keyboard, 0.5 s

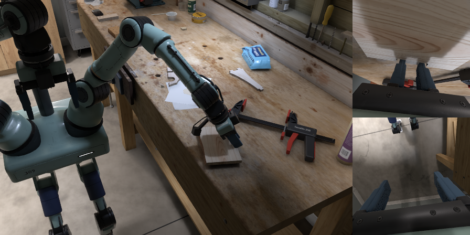R -294 442 599, 0 100 0, 90 0 44, 94. L 203 710 773, 52 85 6, -10 -1 100, 25. Camera 744, 0 62 78, 100 0 0

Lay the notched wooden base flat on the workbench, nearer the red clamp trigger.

L> d25 f1 s49 e20 x25
